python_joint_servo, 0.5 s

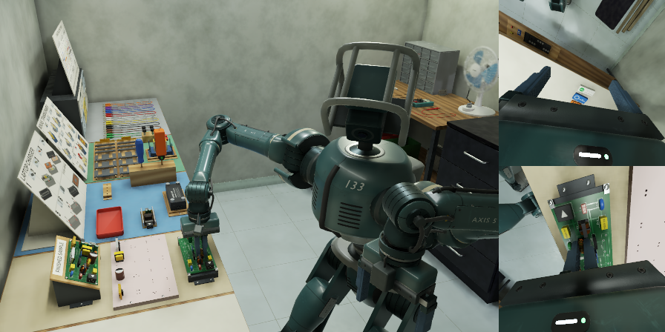R joints 104 73 -120 123 -96 73 -23, 355 -313 35, 0 1 -100, 96 -29 0, 9. L joints -4 121 25 108 125 -97 28, 350 366 317, 0 0 -100, 0 100 0, 110. Torso joints 353. Base. Camera 869 710 865, -51 -75 -43, -83 56 0
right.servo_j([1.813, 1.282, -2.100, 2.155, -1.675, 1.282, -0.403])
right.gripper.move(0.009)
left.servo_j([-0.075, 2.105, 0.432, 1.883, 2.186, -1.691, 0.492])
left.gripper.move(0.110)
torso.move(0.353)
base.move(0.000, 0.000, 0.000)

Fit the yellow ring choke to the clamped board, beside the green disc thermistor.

right.servo_j([1.813, 1.284, -2.097, 2.157, -1.674, 1.285, -0.403])
right.gripper.move(0.024)
